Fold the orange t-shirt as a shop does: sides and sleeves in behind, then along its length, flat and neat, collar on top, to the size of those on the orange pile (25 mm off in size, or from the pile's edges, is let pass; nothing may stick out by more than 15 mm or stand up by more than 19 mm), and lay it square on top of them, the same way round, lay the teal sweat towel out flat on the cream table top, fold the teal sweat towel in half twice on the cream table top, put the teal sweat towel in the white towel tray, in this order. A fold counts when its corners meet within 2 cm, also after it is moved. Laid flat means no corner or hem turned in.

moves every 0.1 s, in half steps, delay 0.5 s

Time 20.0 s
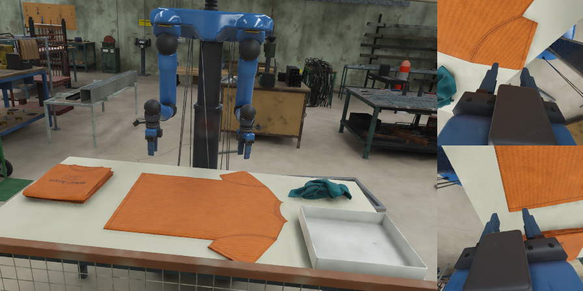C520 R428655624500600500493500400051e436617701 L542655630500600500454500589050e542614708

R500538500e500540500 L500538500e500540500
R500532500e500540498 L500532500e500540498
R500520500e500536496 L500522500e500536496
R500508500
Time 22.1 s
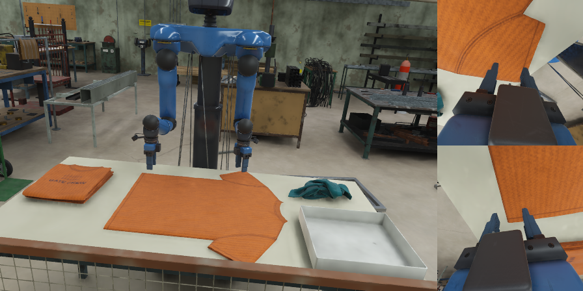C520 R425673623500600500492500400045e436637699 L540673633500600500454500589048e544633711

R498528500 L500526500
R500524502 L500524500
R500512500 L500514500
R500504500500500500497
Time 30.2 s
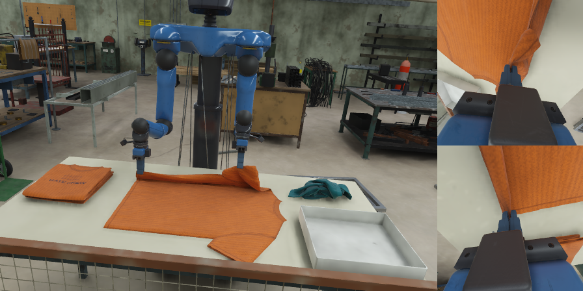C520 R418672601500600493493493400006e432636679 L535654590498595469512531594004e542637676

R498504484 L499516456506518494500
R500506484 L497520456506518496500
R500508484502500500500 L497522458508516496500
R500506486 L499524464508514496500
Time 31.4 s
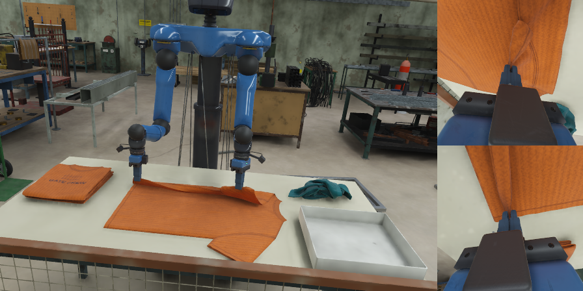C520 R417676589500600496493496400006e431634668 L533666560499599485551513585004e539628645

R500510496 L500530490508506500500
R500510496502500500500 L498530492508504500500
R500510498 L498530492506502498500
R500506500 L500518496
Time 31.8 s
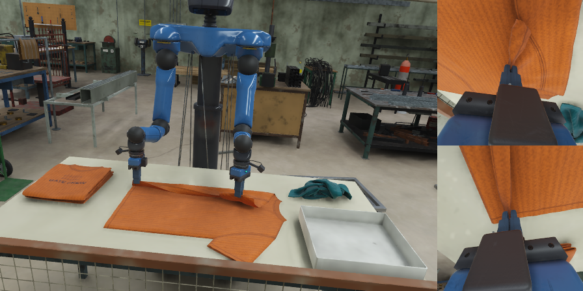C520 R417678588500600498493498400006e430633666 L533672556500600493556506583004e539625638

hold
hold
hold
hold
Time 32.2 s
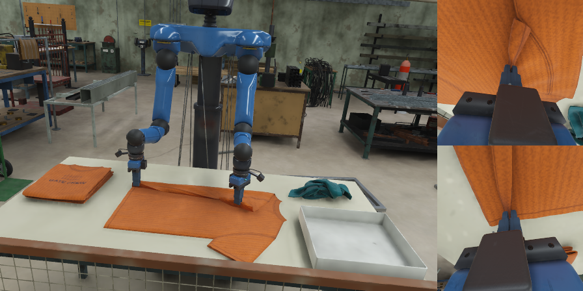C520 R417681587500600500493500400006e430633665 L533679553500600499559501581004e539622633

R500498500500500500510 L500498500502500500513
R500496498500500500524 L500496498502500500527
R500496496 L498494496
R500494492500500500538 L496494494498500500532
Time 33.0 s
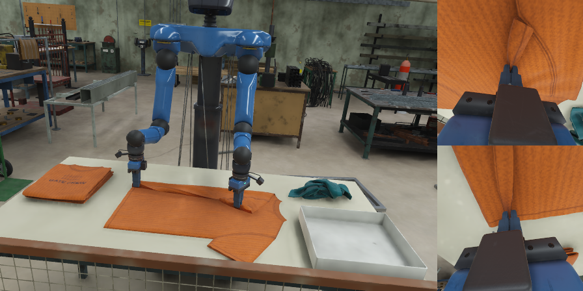C520 R417681586500600500493500400006e430633664 L533680553500600500559499581019e538621632

R500482496494500500500 L498482496492500502500
R500474500494500500500 L500474502490500502500
R500470504494500500500 L502470504488500500500
R500470506494500500500 L502470504488500500500
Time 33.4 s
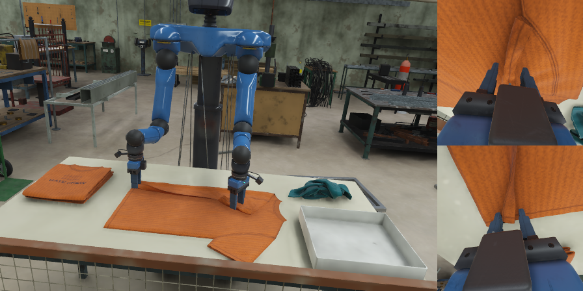C520 R417679584500600500493500400050e430632662 L531679551500600500559500581050e538620631

R500476506 L502474504490500500500
R500480504498500500500 L502480504494500500500
L502490502
hold
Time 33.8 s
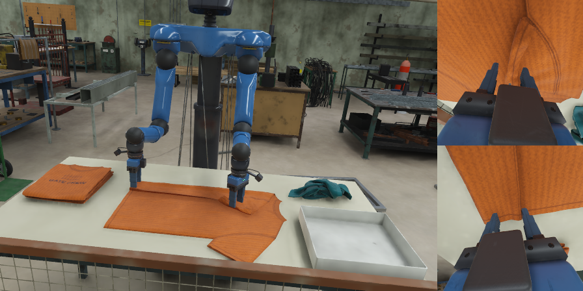C520 R417675583500600496493496400050e430632663 L531675550499600493559506581050e538623634

hold
hold
R504500504 L506500506500500500492
R508500508 L514502514502500500481
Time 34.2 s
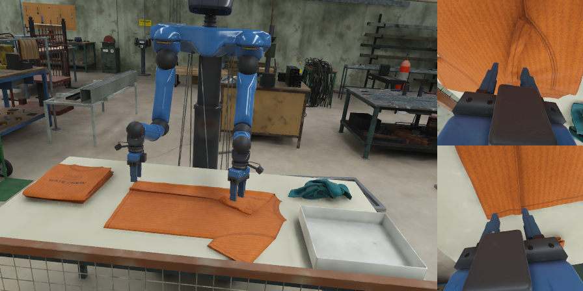C520 R417670584500600493493493400050e430633664 L531670551499599486559511580050e538625637

R512500512 L521506517504500500500
R514500514500500500497 L523508519504500500468
R514502516 L521512519506500500500
R517504518 L521514517506500500485
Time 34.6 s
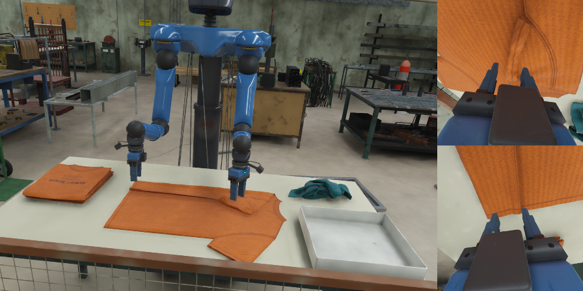C520 R417670584500600494493494400050e430633664 L532670551499599487559511580050e539625638

R519504517 L516516516506500500500
R519504517502500500500 L512516512506500500495
R518502515 L508518508506500500500
R516502516500500500497 L504522504506500498500
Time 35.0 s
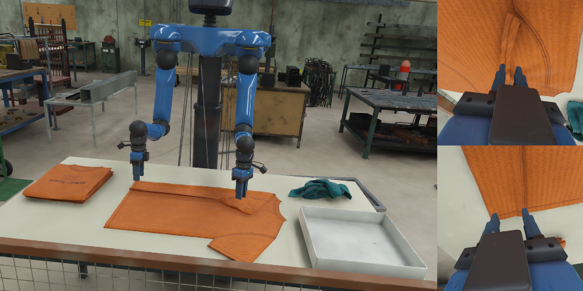C520 R420671587500600494493494400050e431634667 L536672555499600490559508580018e540626640

R516502516 L502524502506500498500
R514502514502500500500 L500522502506500500500
R512502512 L500520500504500500500
R510502510 L500516500504500500500
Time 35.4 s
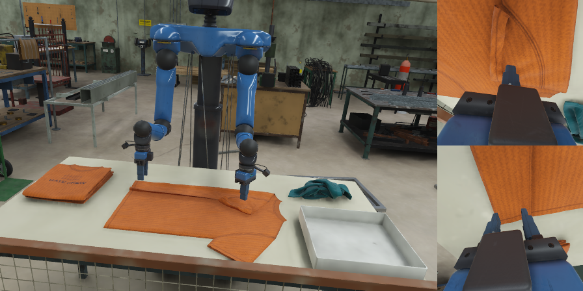C520 R423671590500600494493494400047e432635670 L539675558499600494559505581000e541627640

R506500506 L498510496
L494504490
L490500486
L486498484
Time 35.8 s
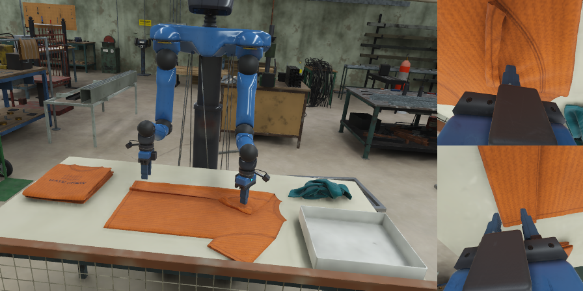C520 R427672594499600495493495400044e433635673 L539680558500600499559501581000e541626639

R500500500 L485498482
L485498482
L487496482
L487496482
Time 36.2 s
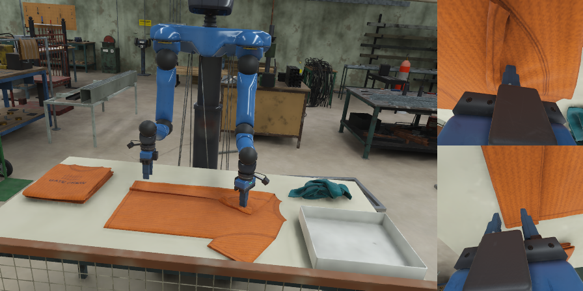C520 R428672595499600495493495400044e434635674 L538682556500600500559500581000e541624636

L487494480
L485494482
L485496482
L487498482
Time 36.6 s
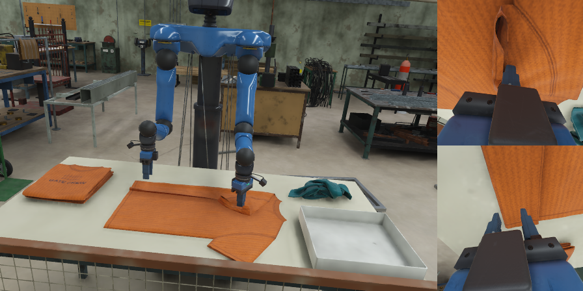C520 R428672595500600495493495400044e434635674 L535682553500600500559500581000e540622633

L487498482
L487498482
L487498482
L487496482
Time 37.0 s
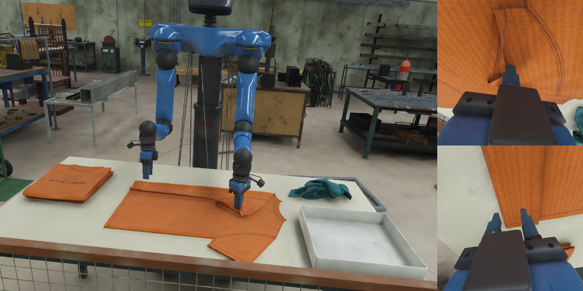C520 R428672595500600495493495400044e434636674 L532681548500600500559500581000e538618628

L487490482
L488484486
L492476490
L498472496
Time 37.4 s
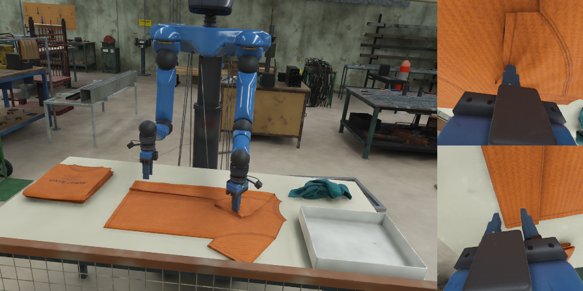C520 R428672595500600495493495400044e434635674 L529681544500600500559500581000e537615623

L502468502
L504470508
L504482506
L502494502
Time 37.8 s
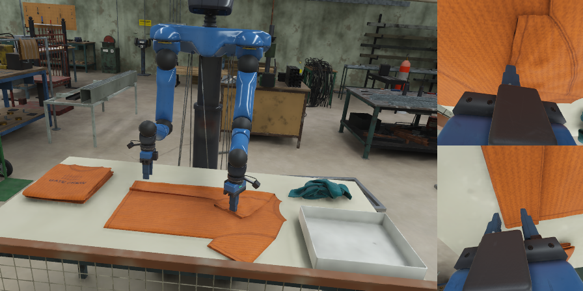C520 R428672594500600495493495400044e434636674 L527677541500600500559500581000e535612620

hold
hold
R500502500 L512498514500496500510
R502502502 L525498527498492500508
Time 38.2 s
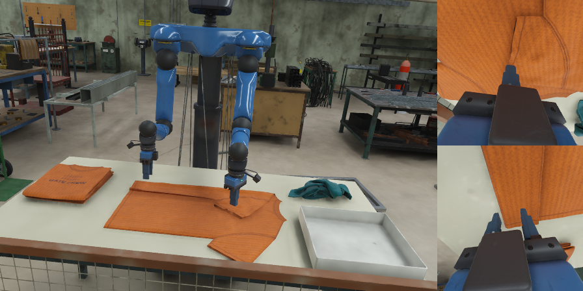C520 R428672595500600495493495400044e434636674 L527672542500600500559500581000e536613621

R502502502 L531500535498490500500
R504504502 L535500539498488502505
R504504502 L539500543498486502500
R502506502 L539502545498484500510
R502506502498500500500 L539502545498484500500
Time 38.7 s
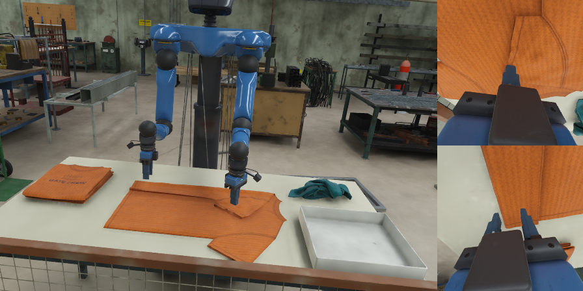C520 R428672594500600495493495400044e434636674 L529671544500600500557500582000e537616625

R504506502 L539500547498484500507
R504506502 L542500549498482500500
R504506502 L540500549498480502506
R504506502 L537500545498480502500
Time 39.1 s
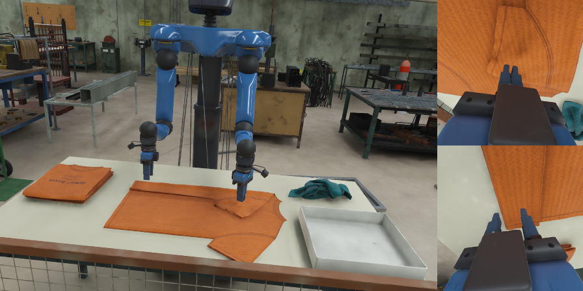C520 R429673595500600495493495400044e434636675 L536671551499600498550502586006e540621632

R504506502 L535500543498482500506
R504508502 L531502541498482500500
R504508502498500500497 L527502539498480500505
R504506502 L525500537498480500500
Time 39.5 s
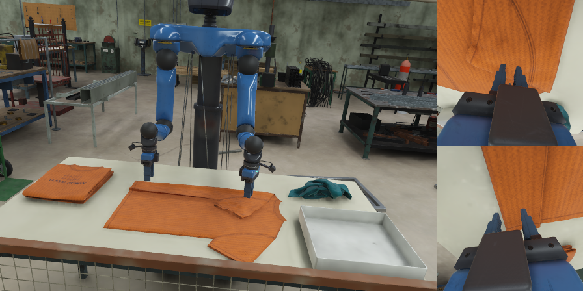C520 R429675595500600494493494400044e434636676 L546672563499600496537504593027e544629645

R504504500 L521500533498482500504
R504504500 L517502529498484502500
R502506500 L515504526500486502500
R502506502 L513514524
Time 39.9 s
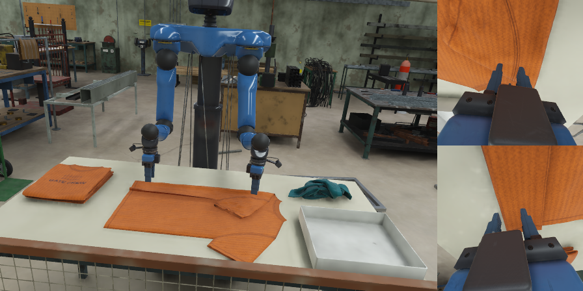C520 R430677595499600494493494400044e434636677 L553672572499600493523507597038e546632654

R502504502 L509524520
R502502502 L506530516502500498500
R502502500 L504530512
R502502500 L502518506
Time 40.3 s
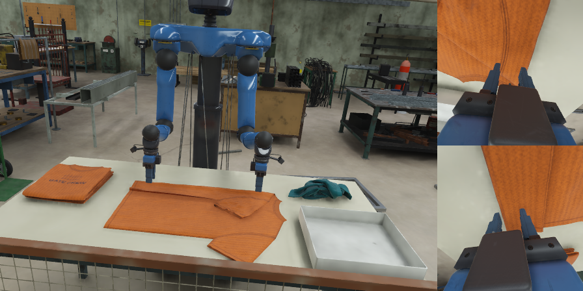C520 R431678596499600493493493400041e434636678 L558672579499600492509509599042e546634661

hold
L500500502
hold
hold
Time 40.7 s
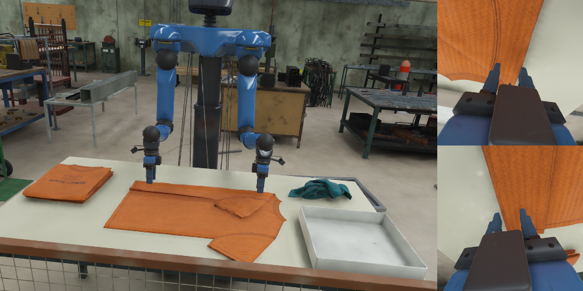C520 R432679596499600493493493401041e434636678 L560677583500600493507507599042e546635665

hold
R500504500 L500504500
R500508500 L500508500
R500510502 L500510500
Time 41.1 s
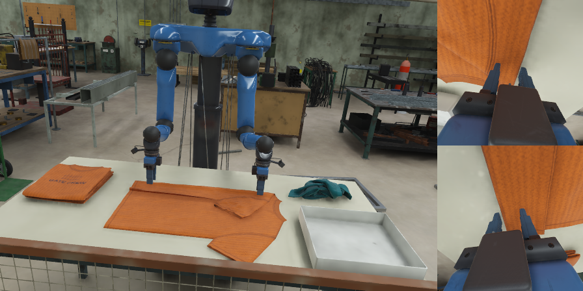C520 R432679596499600493493493400041e434636678 L560679584500600493507507599042e546635665

R500512502 L500512500
R500514502 L500514500
R500514502 L500514500
R500512502 L500510500
R500508502 L500508500
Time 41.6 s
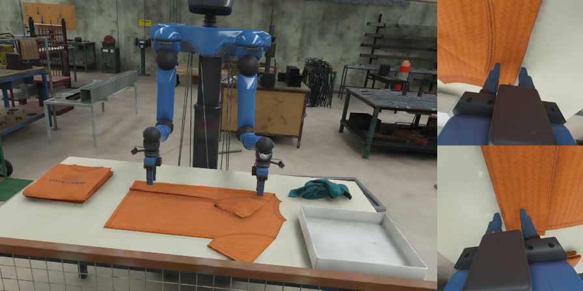C520 R432681596499600493493493400041e434636678 L560681584500600493507507599042e546635666

hold
hold
R500502500 L500504500
hold
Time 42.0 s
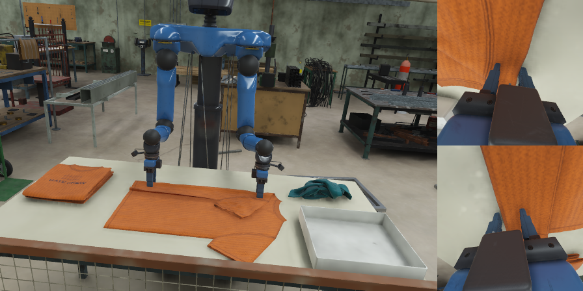C520 R432683596499600493493493400041e434636679 L560683584500600493507507599042e546635666

R500502500500500500496 L500504500502500500494
hold
hold
hold
R500502500502500500497
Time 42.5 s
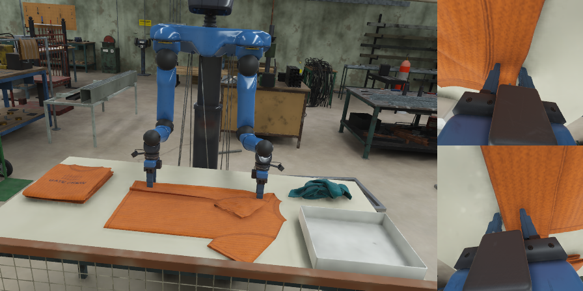C520 R432684596499600493493493401041e434636679 L560684584500600493507507599042e546635666

hold
R500502502502500500497 L500504500500500500495
R500502500
R500504498500500500494 L500504500500500500495
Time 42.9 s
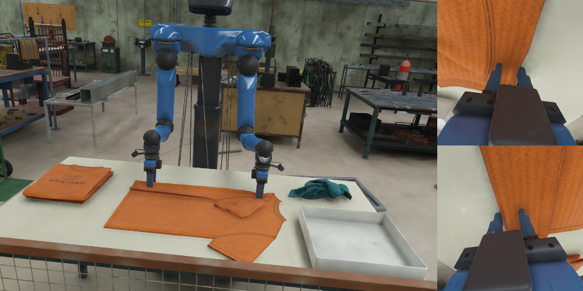C520 R432684596499600492493492401037e434636680 L560684584500600493508507599036e546635666

R500504496 L500504498
R500502498502500500495 L500504498502500500495
R500502498 L500502496
R500504496500500500495 L500504496502500500494
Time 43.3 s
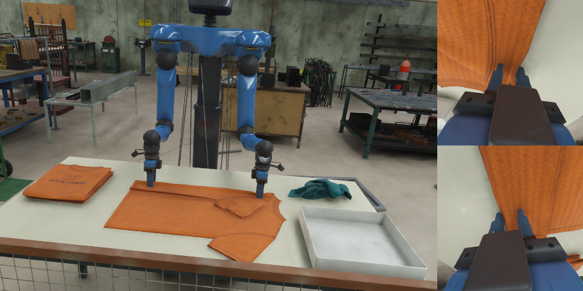C520 R432684596499600493493493401032e434636679 L560684584500600493508507599032e546635666

hold
R500504498502500500495 L498504498500500500494
R500504496 L498504496
R498504496502500500496 L500504496500500502496
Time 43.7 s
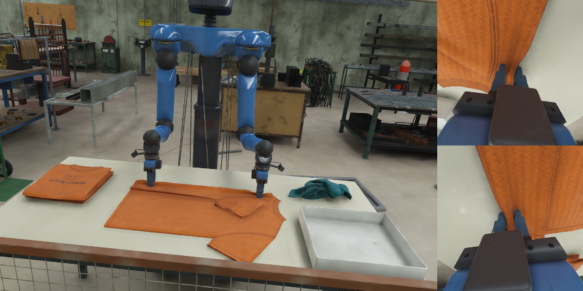C520 R432684596499600493493493401022e434636679 L560684583500600493508507599022e546635665

R498504496 L500504496
R500504496500500500497 L500504496502500500497
R500504494 L500504494
hold
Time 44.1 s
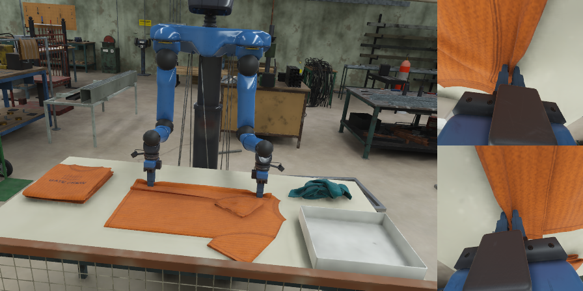C520 R432684595499600493493493401012e434636678 L560684583500600493508507599012e546635665

R500504496 L500504496
R500504496500500500497
hold
R500504498500500500504
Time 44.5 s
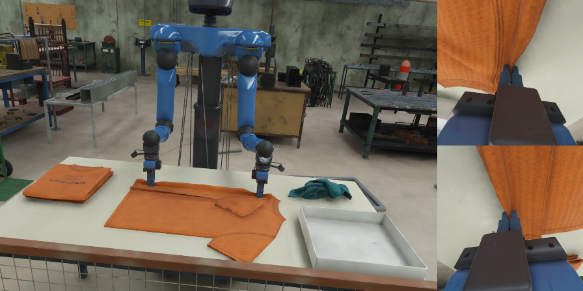C520 R432684594500600493493493401006e434636677 L560683582499600493508507599007e546635663

hold
hold
hold
hold
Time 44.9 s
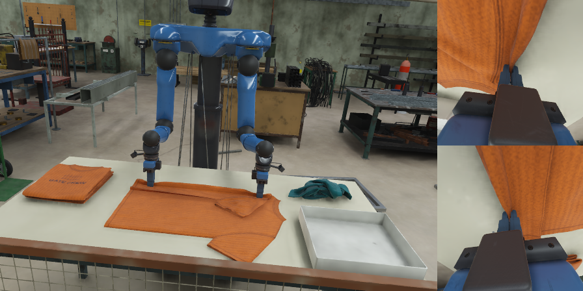C520 R432684594500600492493492401006e434636677 L560683581499600493508507599007e546635663

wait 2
R498496506 L498498506
R496490514 L496492514
R495492520502500500500 L497492520
R495496524 L497496524
R495498530 L495498530500500500497
R495498532 L495498532
R495500534 L493500534
R493500536 L493500536
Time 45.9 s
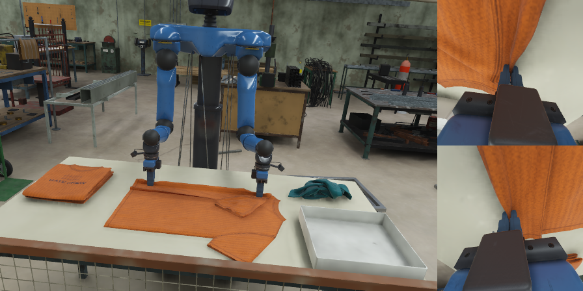C520 R431682596500600493493493401006e434636679 L559682583499600493508507599007e545635666

R491500540502500500500 L493500540502500500500
R491500542 L493500542
R491500544 L491500544
R491500546 L491500546
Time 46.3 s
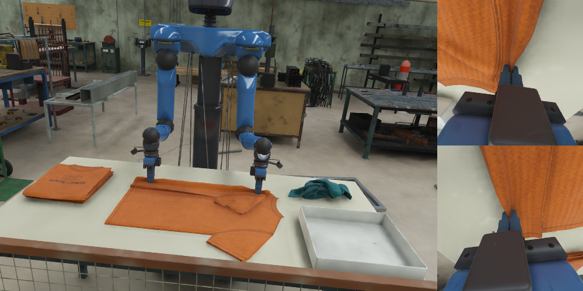C520 R430682602500600493493493401006e434637686 L558682590499600493508507599007e544636672

R491500548502500500500 L491502548502500500500
R491500548 L491502548
R492502550 L492500550
R490502552 L490500552502498500500
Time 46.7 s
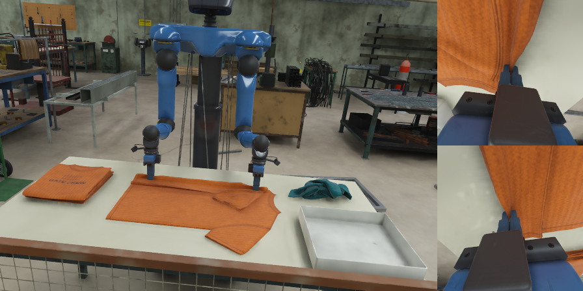C520 R428682611500600494493494400006e435637694 L557682599499600494508506600006e543637681

R490500552502500502500 L490500552
R490500550 L490500550
R490500550502500500500 L492502550
R489500548 L491502548502500500500
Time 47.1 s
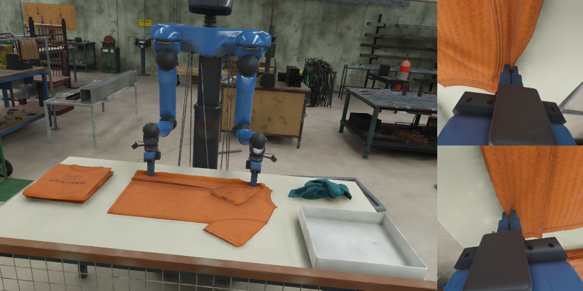C520 R427682620500600494493494400006e436636702 L555682608500600495508505600006e541637689

R491500546 L491500546
R491500544 L491500544
R491500542502500500500 L491502542
R491500538 L491500538
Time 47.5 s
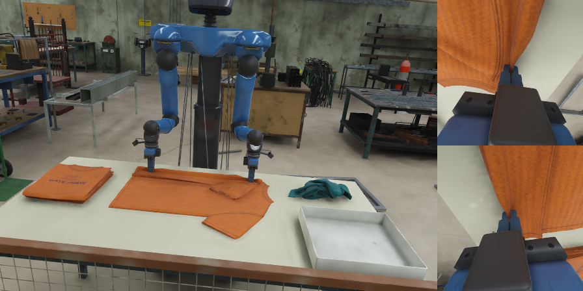C520 R425682631499600495493495400006e439634712 L553682619500600495507505600006e539635700

R493502534 L493500534
R495500528 L495500528502500500500
R497500518 L497502518
hold
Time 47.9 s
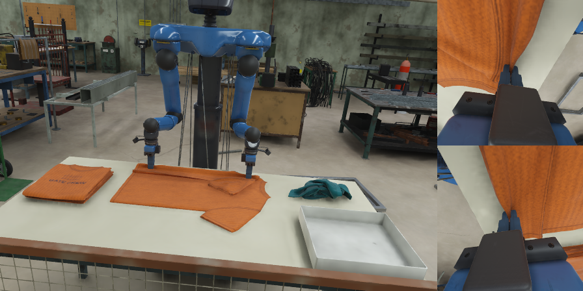C520 R422682643500600496493496400006e444631723 L551682631500600496507504600006e537632712

hold
hold
hold
R500500500500500500510 L500500500500500500510
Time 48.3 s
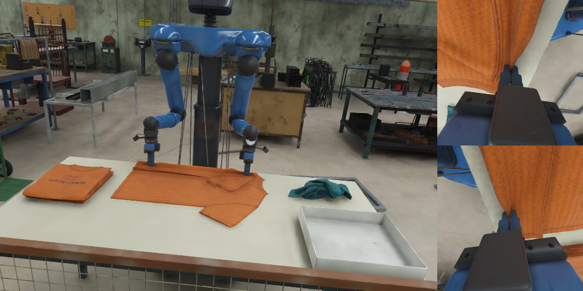C520 R421682649500600496493496400006e447629727 L549682637500600496507504600006e537630718

hold
hold
hold
hold
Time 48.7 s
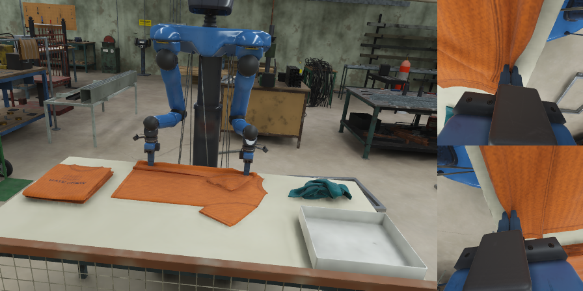C520 R421682650500600496493496400006e448628728 L549682638500600497507503600006e537630718

hold
hold
hold
hold
hold
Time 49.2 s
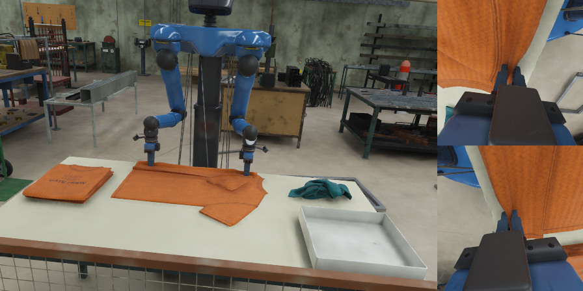C520 R421682650500600496493496400016e448628728 L549683638500600497507503600016e537630718

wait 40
R500500500500500500514 L500500500500500500514
R500498502 L500498502
R500498504500500500528 L500498504500500500528
R500498508 L500496508
R500496508500500500535 L500496508500500500535
R500494506 L500494508
R500494506 L500494508
R500490504 L500488506
R500484502 L500482502
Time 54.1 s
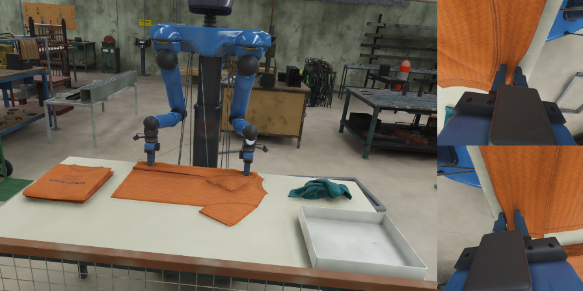C520 R421682651500600496493496400035e449628728 L549682639500600497507503600036e536629719

R500474496 L500474496
R500468488 L500468490
R499468482 L499466482
R497470476 L499470476
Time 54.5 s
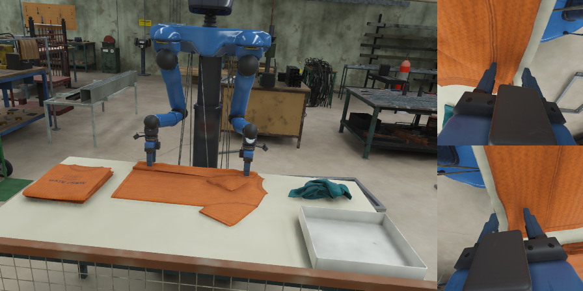C520 R421681652500600496493496400056e449627729 L549680640500600497507503600057e536629721

R497480482 L499482482
R500492492 L500494492
hold
hold
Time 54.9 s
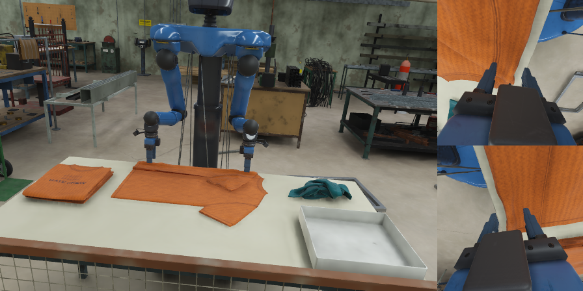C520 R421675651500600496493496400056e448628728 L549675639500600497507503600057e536629719

R494500486 L490498484500502500500
R489500470500500500497 L481500465500504500497
R487500460 L476500451500506500500
R485500456 L474500447500508500500
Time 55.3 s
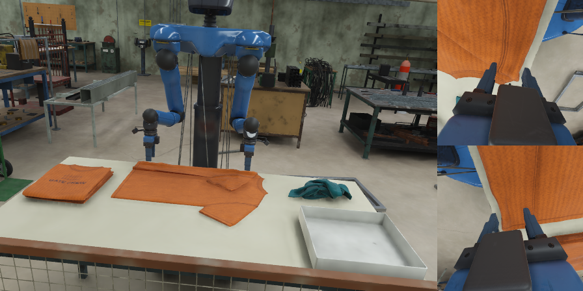C520 R421672648500600496493496400056e446630724 L549672636500600497507503600057e538631715

R483500453 L472500443498508500500
R482500451 L470500439498508500500
R482498447 L468498435500510500500
R482500443500500500497 L468498431500510500497
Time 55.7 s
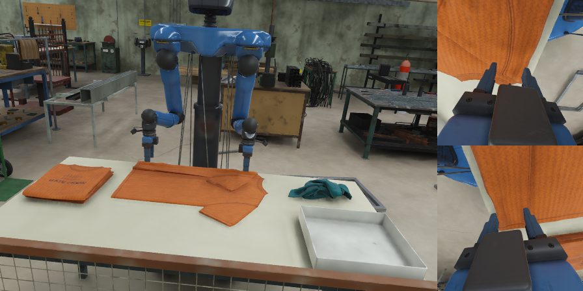C520 R419672643500600496493496400056e444632718 L546672629500600497510503599057e541634708

R480500441 L468500425498510500500
R480500439 L466500423498512500500
R480500437498500502500 L466500421498512500500
R480500435498500502497 L466500419500512500497
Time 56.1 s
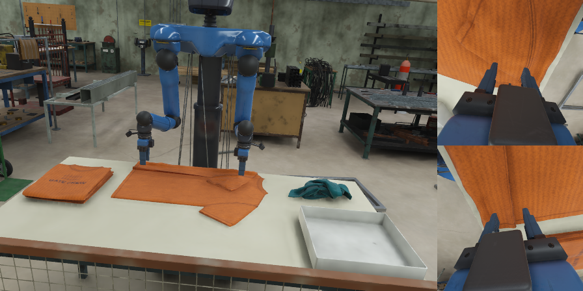C520 R415672631500600496493496400053e440636706 L539672616500600497517503598054e543636694

R482500435498500500500 L467498419500512500500
R482500433 L467498417498512500500
R482500433 L469500417498512500500
R484498434498500500497 L472500419498512500497
